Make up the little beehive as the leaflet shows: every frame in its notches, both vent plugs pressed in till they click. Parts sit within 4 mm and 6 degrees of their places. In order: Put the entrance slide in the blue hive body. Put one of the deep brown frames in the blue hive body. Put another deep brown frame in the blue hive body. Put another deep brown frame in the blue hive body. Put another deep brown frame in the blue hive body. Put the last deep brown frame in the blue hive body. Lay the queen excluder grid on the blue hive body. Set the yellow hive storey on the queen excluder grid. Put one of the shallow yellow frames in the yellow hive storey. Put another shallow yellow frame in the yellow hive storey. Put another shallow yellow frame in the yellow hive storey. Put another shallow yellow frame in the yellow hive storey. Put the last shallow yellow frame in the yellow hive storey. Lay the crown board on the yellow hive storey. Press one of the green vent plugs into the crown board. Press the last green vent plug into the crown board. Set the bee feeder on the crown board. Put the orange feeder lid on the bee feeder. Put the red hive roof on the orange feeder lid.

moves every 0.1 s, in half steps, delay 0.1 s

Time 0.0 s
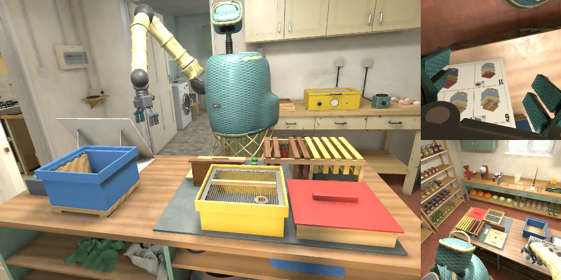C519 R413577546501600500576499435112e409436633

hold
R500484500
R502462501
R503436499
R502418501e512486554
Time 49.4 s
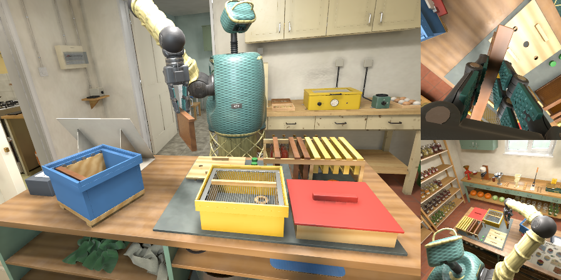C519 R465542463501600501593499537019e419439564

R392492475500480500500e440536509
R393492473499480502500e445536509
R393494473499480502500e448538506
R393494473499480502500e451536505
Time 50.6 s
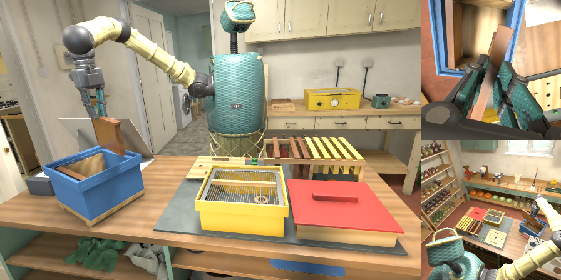C519 R395538446502600501568498574019e390463565

R403508476499482502500e483538481
R419518479499484502500
R439528484499488502500
R465532490499492502500
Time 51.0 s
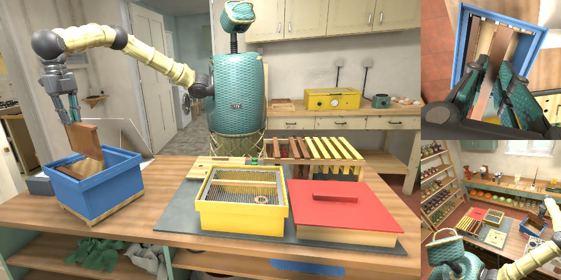C519 R377543441501600501559498581019e386471560

R485526495
R498514499
hold
hold
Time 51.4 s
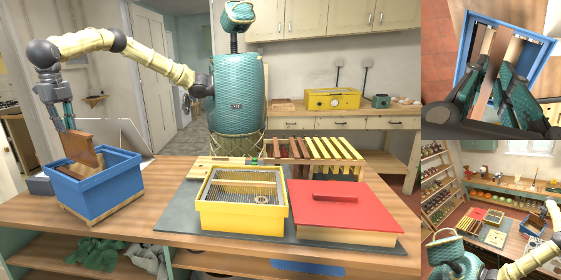C519 R375547441501600501558499582019e386473559

hold
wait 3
R504496500
hold
hold
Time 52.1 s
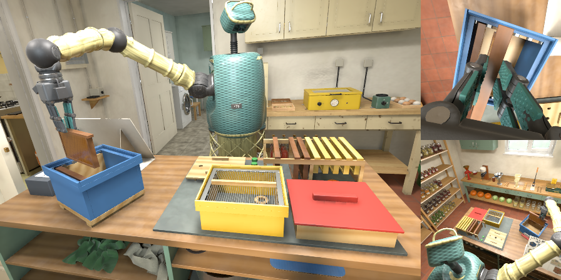C519 R375546441501600501558499582019e386472559

hold
R503508499498498499500
R502522496496498500500
R501544498
R500560500
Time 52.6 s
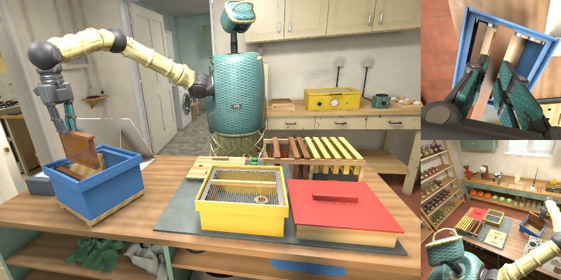C519 R375550440501600499557500582019e385474559

R502578501e485530490
R502586501e483534490
R502580501e488528488
R502566501e493522488
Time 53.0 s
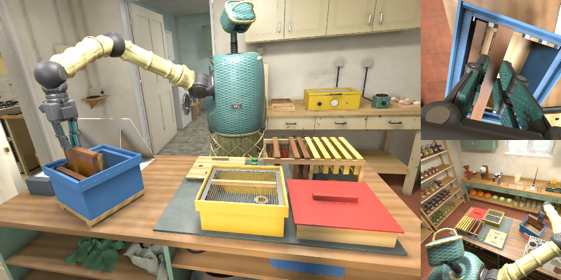C519 R375567440501600499557500582019e382480557

R502548501e494518490
R502534501e495514493
R502524501e497510496
R502520501e497510496
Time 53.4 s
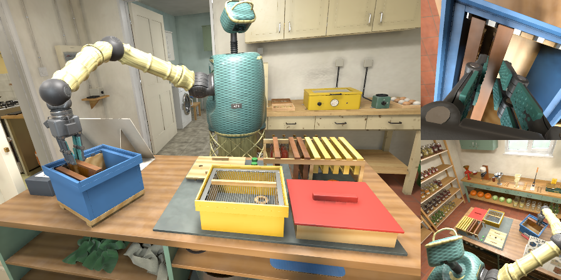C519 R375577440501600499557500582019e381483555

R502516501e497508496
R502514501500500500510e497506496
R502510501500500500504
hold
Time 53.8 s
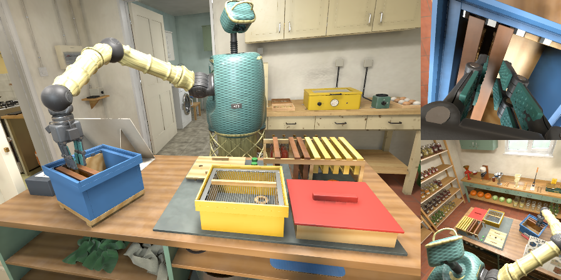C519 R375581440501600499557500582024e381484555

hold
hold
hold
R502474501
R506450501
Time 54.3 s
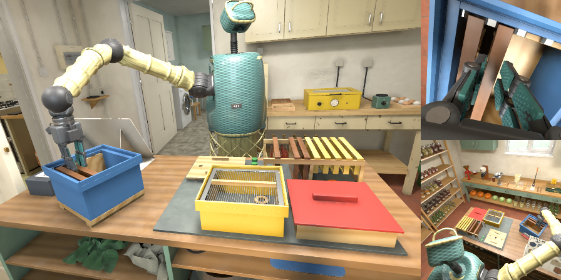C519 R375580440501600499557500582024e381484555

R525438503500494500500
R548444507502486501500
R576456508500478500500e509474513
R596468508500472500506e510476511
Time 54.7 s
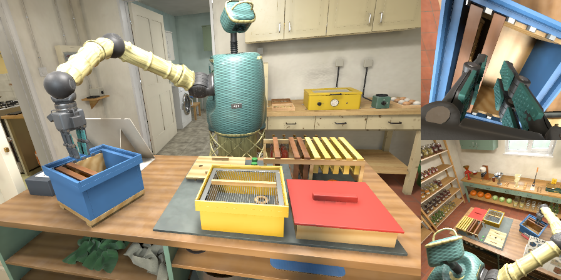C519 R385568441501600499549500587024e383478558

R606480511500468500500e513478504
R609488512502466501500e515480496
R609494512500466500500
R610498511501468498500
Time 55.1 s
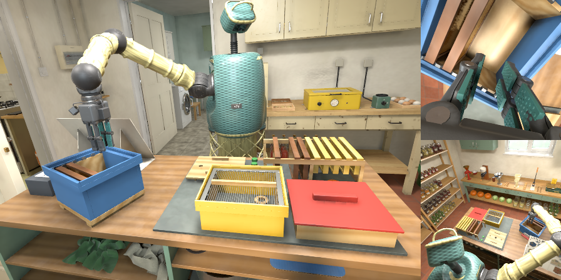C519 R407566444500600499526501597030e386473558

R609500512501468498500
R610500511501466498500e522486482
R609498512501466498500e520490481
R608498512501468498500e524490478
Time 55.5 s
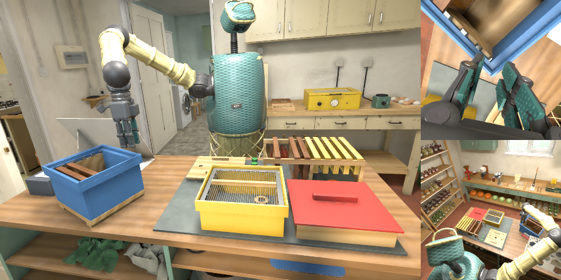C519 R431565447500600500502500600030e392469554

R609500512501468498500e527488475
R609500512500468500500e531488473
R609498512500468500500e532488471
R609498512501468498500
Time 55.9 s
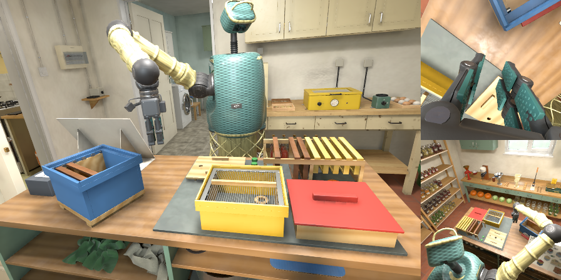C519 R454565450500600500478500597030e399466548

R608500512501468498500
R608500512501466498500
R611498513499466497500e541494466
R609498512499468497500e541498464
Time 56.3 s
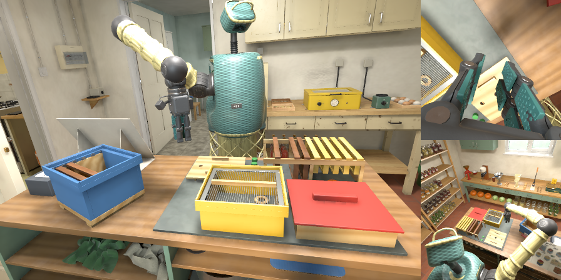C519 R477565452501600500454500589030e408463541

R608500514501468498500e548498461
R608500512500468500500e550496460
R609498512500468500500
R608498512501468498500
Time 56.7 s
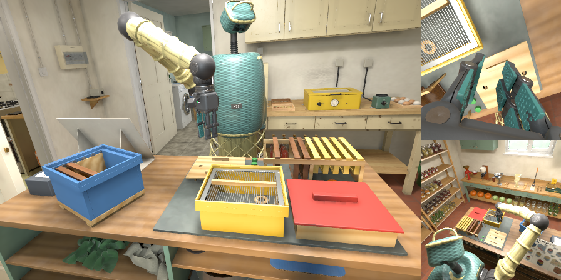C519 R500565455500600500434500575030e420462532

R609498512501466498500
R609500512499466497500e559504460
R609500512499468497500e559508460
R608500512501468498500e563508461
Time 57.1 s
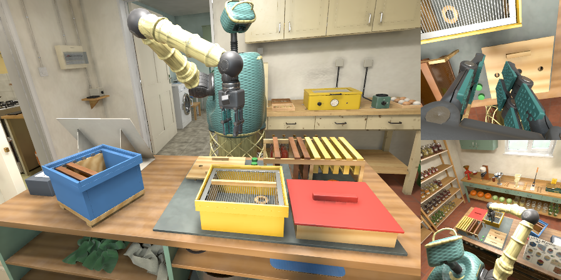C519 R524565458501600500418500557030e433462524

R609502512500468500500e570510460
R609504512498468499500
R606510511499468497500
R599518512501470498500
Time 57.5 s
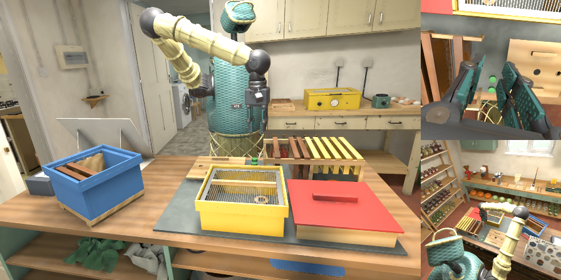C519 R547566461501600501407501536030e449464516

R581528508500474500500
R561534507500480500500e545524471
R536534504e524524478
R514528502499496497500
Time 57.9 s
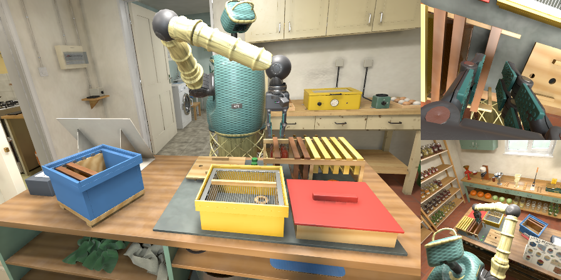C519 R561573462500600501402500522030e460469510

R504516502
hold
R500500500
hold
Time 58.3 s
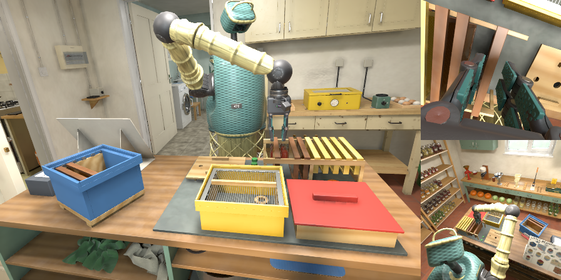C519 R561575463501600501402501521030e460470509

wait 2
R500500500
R497500501
hold
R500500500
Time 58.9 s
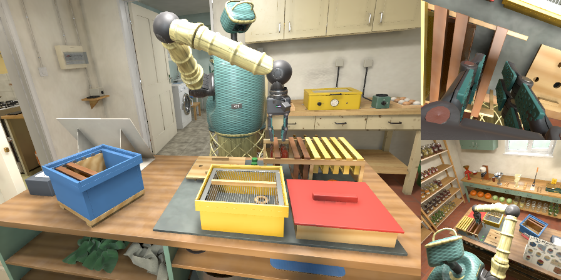C519 R561575463501600501402501521030e460470509

hold
hold
R502516501499500502500
R501534503
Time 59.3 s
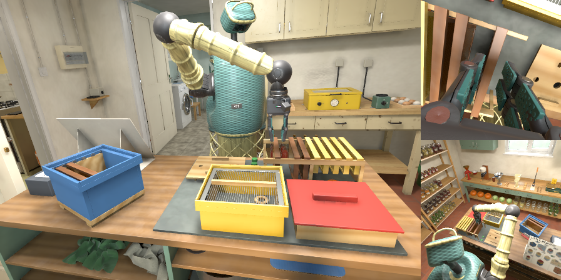C519 R561576463501600501402501521030e460470509

R502544501
R500542500498500499500
R500532500
R501522503
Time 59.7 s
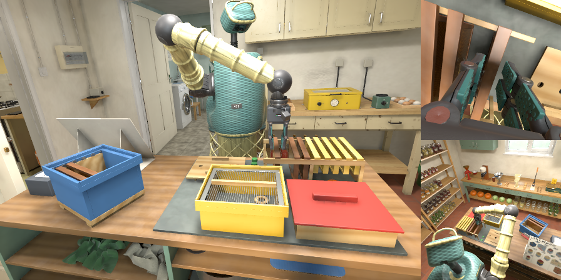C519 R561585463501600500402501521030e462473506

R502516501
R500514500
hold
hold
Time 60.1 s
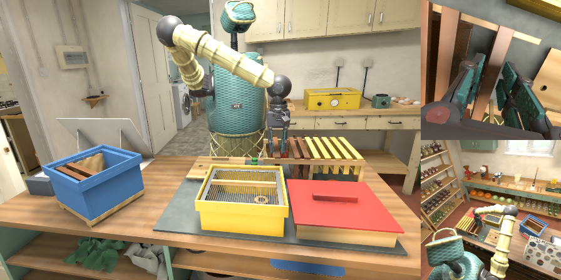C519 R561588463501600500402501521030e463474506

R502500501500500500480
hold
hold
hold
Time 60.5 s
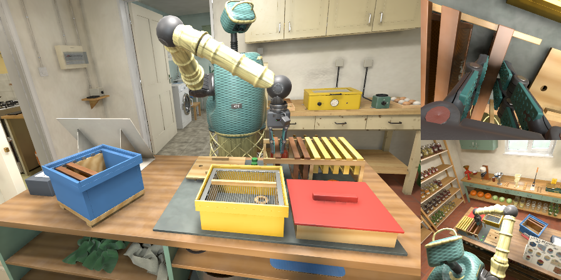C519 R561588463501600500402501521020e463474506

hold
hold
R500480500e494494504
R500456500e490484511
R499426502e486472520
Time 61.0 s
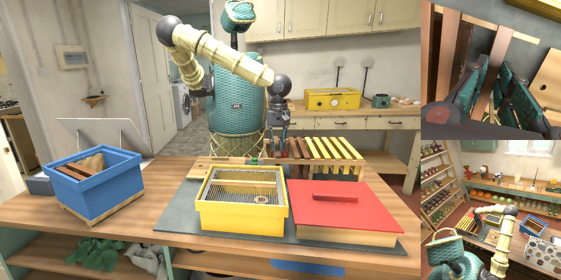C519 R561583463501600500402501521019e462472507

R499408502e485466526
R502396501e486462529
R500398500e489464528
R496410500500502500500e487468527
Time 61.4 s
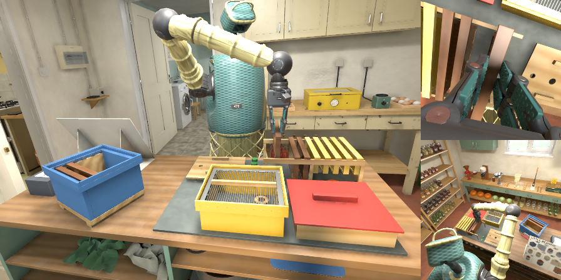C519 R561563463501600500402501521019e459464513

R483422499500506500500e481472526
R453436495500514500500e461474530
R423448494502524501500e442474537
R403466494502530501500e430480540
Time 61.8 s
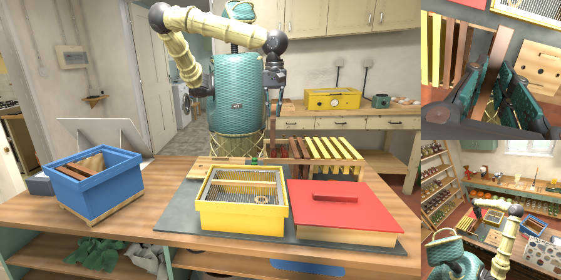C519 R552549462501600499405501531019e450458520

R396476495500532500500
R394486494500534500500
R394488494502534501500
R393490493502534501500e432498541
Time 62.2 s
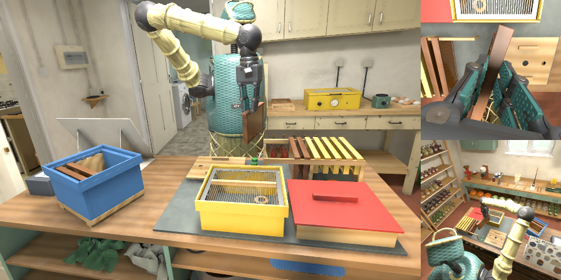C519 R529545460501600499415501553019e435455529

R392492490502534501500e432502541
R391492492502534501500e435500542
R393492493500534500500e439500544
R393492491499534502500e443502546
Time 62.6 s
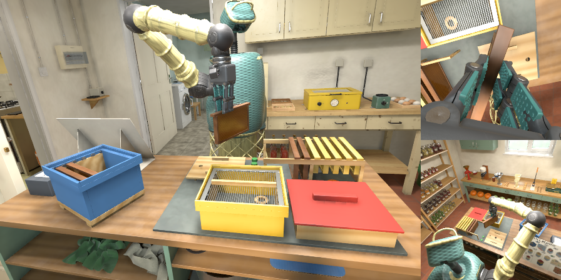C519 R505543458501600500432501573019e420455539

R393492491501532503500e447504541
R393492491502534501500e449504542
R393492491500534500500e451504543
R393492493499534502500e453508542
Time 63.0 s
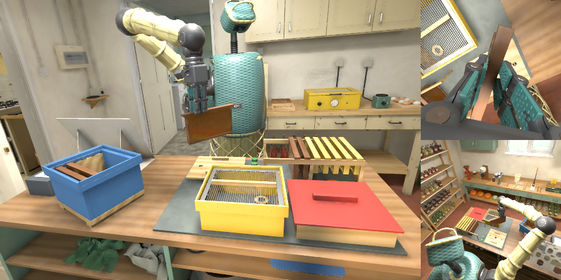C519 R482542456501600500452501588019e408457548

R393490493501534503500
R393492491502532501500
R393492491500532500500
R393492491499534502500e463512536
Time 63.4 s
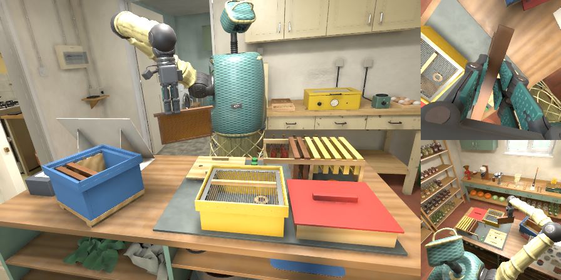C519 R459541454501600500475500597019e399459557

R393490491499534502500e466514530
R394490489501534503500e471512528
R393492491502534501500e474512527
R395492492500534500500e475512524
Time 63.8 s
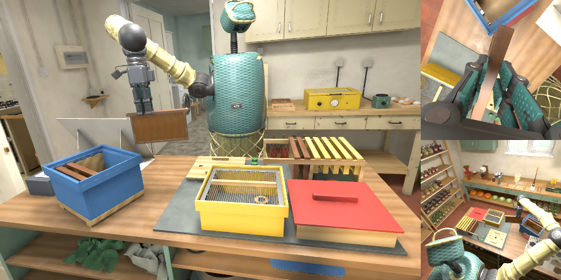C519 R435539452501600500501500600019e392462563

R393490491499534502500e476512522
R393490493499534502500e480512519
R395492492499532502500e481512516
R395494492499532502500e484512510
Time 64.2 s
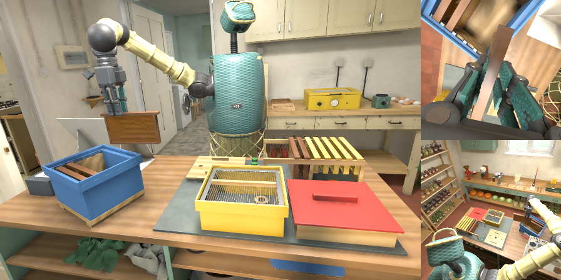C519 R412537450501600500526500597019e387465568

R395496492501534503500e486514507
R397502493502534501500
R401510493499530502500
R418522494499526502500
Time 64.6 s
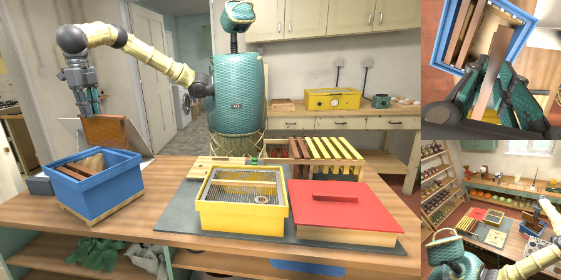C519 R389538449501600500549499587019e384468568

R440528496499520502500
R466530497499512502500
R487526498
R499514502
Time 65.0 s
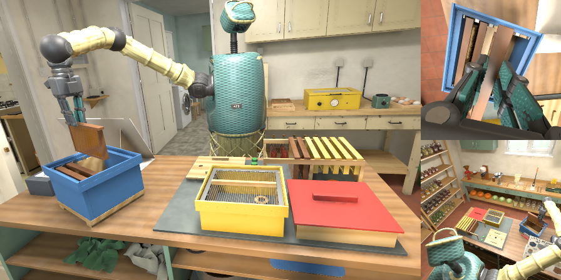C519 R380545448500600500557500582019e382471567

R502502501500500500500
hold
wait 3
R504496500
hold
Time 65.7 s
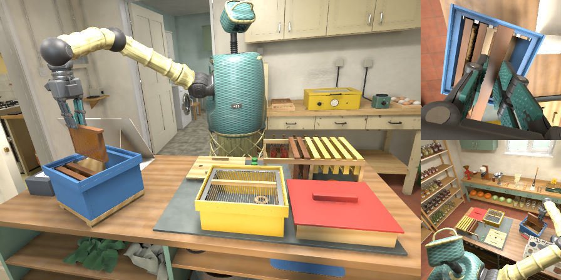C519 R380545448500600500557500582019e382471567

hold
hold
R504510502
R504524502498500499500e489514504
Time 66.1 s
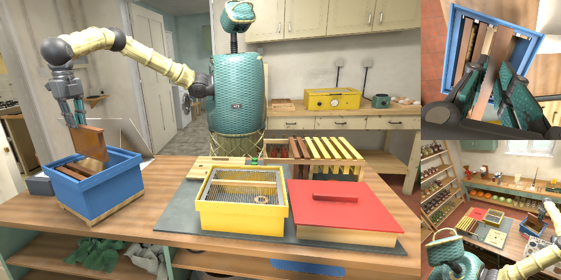C519 R380545448500600500557500582019e382471567

R502546501e487520500
R500564500e487522494
R502580501e487526489
R502588501e487530489
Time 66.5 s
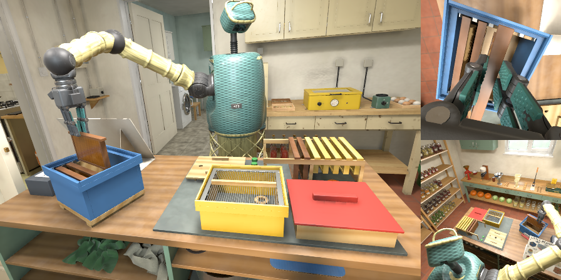C519 R381557448500600500557500582019e380476566

R501580503e490526489
R501570503e492524489
R502550501e493518492
R502536501499500502500e495514493
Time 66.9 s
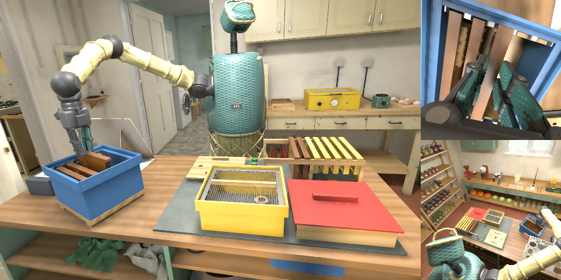C519 R380574448501600500557500582019e378481563

R503524499
R504522502
R504518502
R502516501500500500510
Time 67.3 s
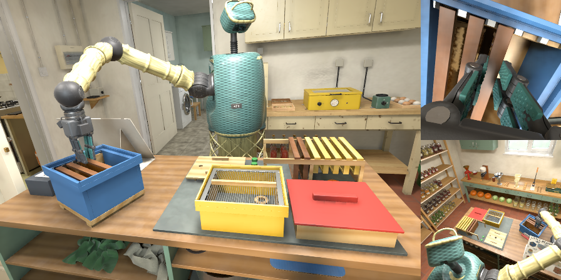C519 R381580448500600499557501582019e378483562

R502508501500500500504
R502502501
hold
hold
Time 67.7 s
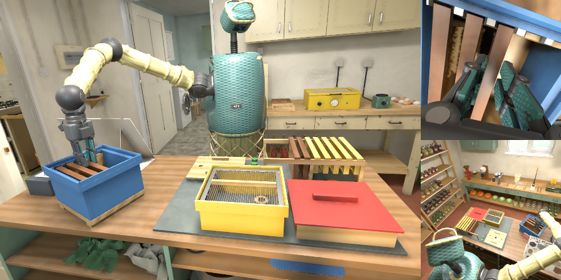C519 R381582448500600499557501582024e378483562

hold
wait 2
R502472501
R504448500500498500500
R526436501498492499500
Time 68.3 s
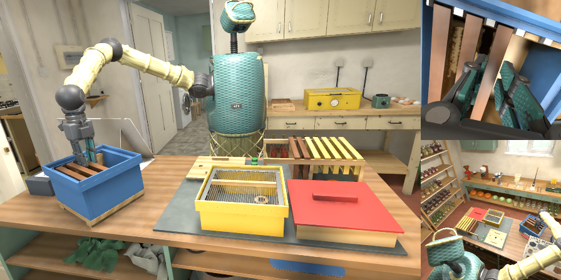C519 R381578448500600499557501582024e378481563

R552442503498486499500e504480515
R581454503496478498500e505482513
R600472504495472497503e507482508
R612484503495468497500e511482501
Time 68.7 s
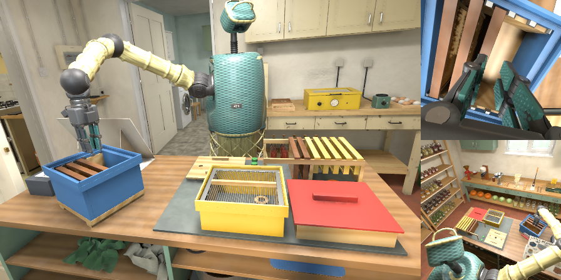C519 R393568449501600497546502589024e380476566

R615490504495468497500e512486494
R613496505493468497500e512488494
R613498505494468495500e512490488
R615498504495468496500e515492483
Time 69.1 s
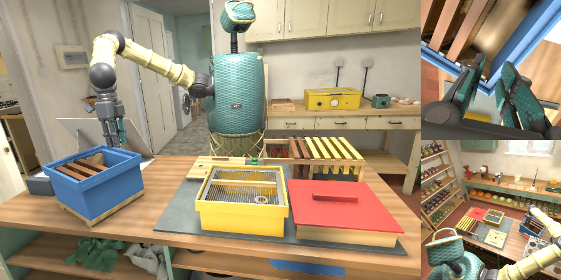C519 R417566450504600493524506597027e383473564

R618498503495468497500e517492477
R615500504493468497500
R615500506494466495500
R614500508494466495500
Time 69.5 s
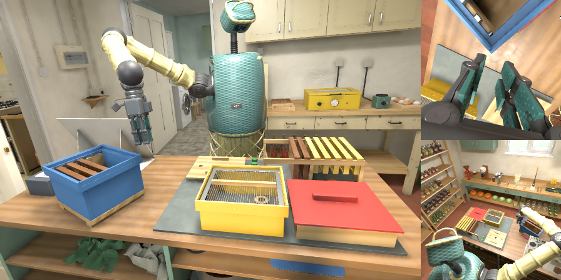C519 R442566451507599490500510599027e387470559

R615500506493468497500e526494468
R615500506493468497500e528496465
R616500507494468495500e530496461
R615498504494468495500e533496458
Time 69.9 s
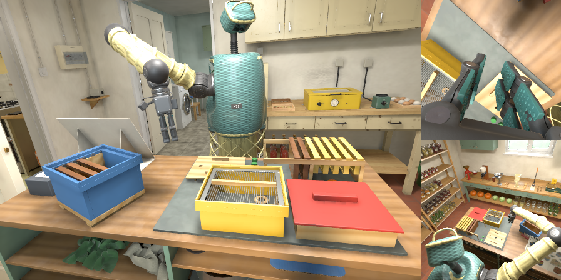C519 R466566453512598487477515596027e394468551

R615500504494468495500e539496456
R615500506493466497500e540498457
R615500506493466497500e541500455
R616500507494468495500e545500453
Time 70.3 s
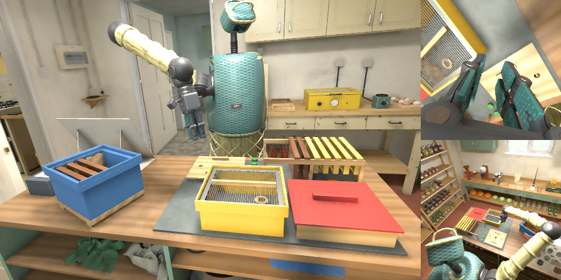C519 R491565454517598486454520587027e403467542

R615500506494468495500e547500452
R615500506493468497500e550502451
R613498505493468497500e555506451
R615500504494468495500e556508452
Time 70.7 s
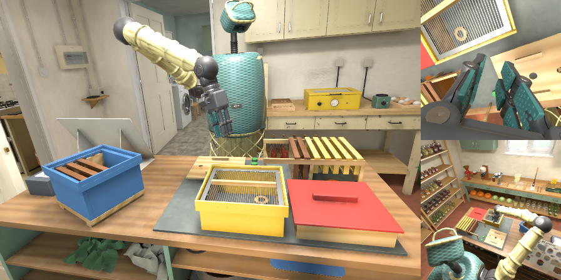C519 R515565456522597486436525572027e415467532

R615500504494468495500e559510451
R616500507493466497500e562512450
R615500506493466497500e564514451
R615502506493468497500e568516451
